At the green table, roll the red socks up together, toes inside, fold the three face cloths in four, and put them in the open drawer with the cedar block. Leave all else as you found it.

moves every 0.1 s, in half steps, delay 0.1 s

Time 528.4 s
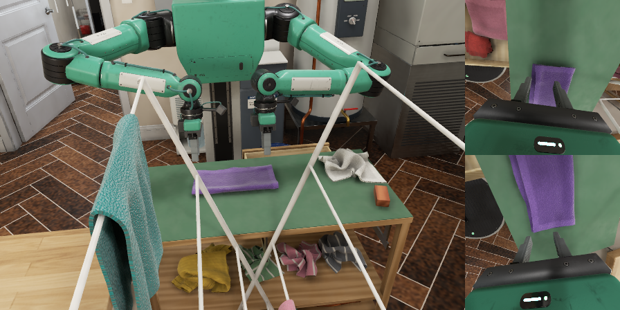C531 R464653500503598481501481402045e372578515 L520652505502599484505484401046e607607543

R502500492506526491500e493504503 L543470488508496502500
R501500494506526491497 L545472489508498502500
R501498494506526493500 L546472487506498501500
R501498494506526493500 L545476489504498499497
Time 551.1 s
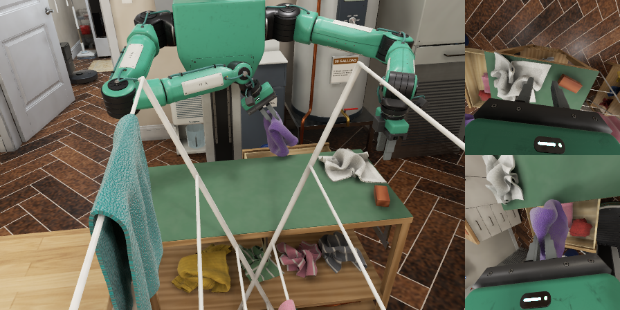C531 R533643543557582505419558493010e416605506 L604648486500600506508506401037e633593572

R539516530500500492500e538524506
R537520520502500492500
R537524510502500492500
R535528507500500492500
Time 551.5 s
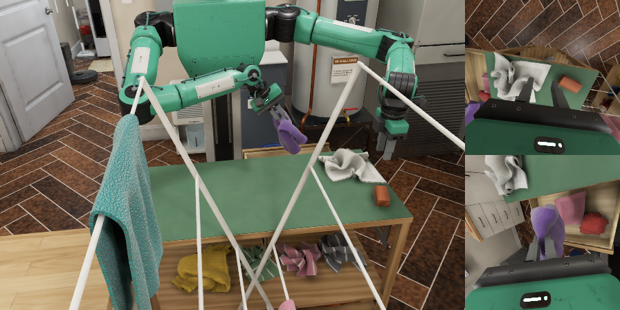C531 R542648548561579505421561494010e424611508 L604648486500600506508506401037e633594572

R533534507500500492500
R533540509
R533544507499500494500
R533548507500500492500e521530517
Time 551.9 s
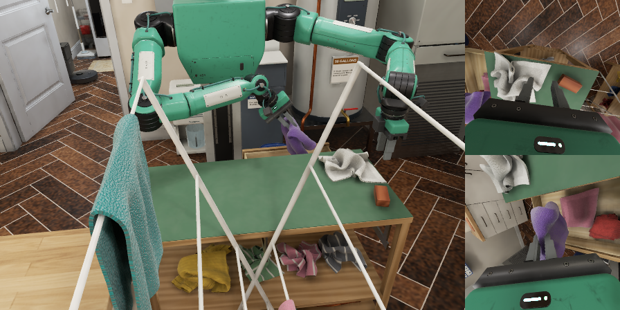C531 R550656549564577505423564493010e429618512 L604648486500600506508506401037e633594572

R529552506e519530518
R530554504501500494500
R527552506
R516532503499500496500
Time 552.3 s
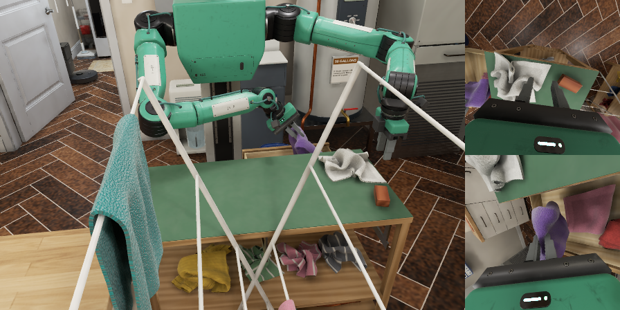C531 R557669550566574506426567494010e433626516 L604648486500600506508506401037e633593572

hold
R498498502500500498500
hold
hold
